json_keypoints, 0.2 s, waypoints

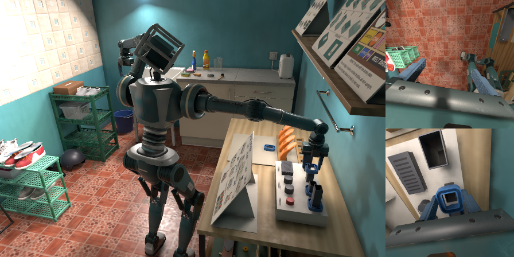R 149 -790 137, 0 0 -100, 26 -97 0, 56. L 314 474 412, 0 0 -100, 0 -100 0, 110. Base. Camera -1076 -849 870, 78 46 -43, 49 -87 -3
{"right": {"points": [148.3, -790.8, 257.1, 138.8, -753.6, 137.2, 158.4, -827.1, 137.0]}, "left": {"points": [313.7, 474.2, 531.8, 313.6, 409.4, 411.7, 313.9, 539.4, 411.9]}, "base": [0.0, 0.0, 0.000]}

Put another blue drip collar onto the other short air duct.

{"right": {"points": [147.7, -791.6, 252.1, 139.2, -758.8, 132.3, 156.3, -822.8, 131.9]}, "left": {"points": [313.8, 474.2, 531.9, 313.7, 409.4, 411.8, 313.9, 539.4, 412.0]}, "base": [0.2, 0.1, 0.000]}
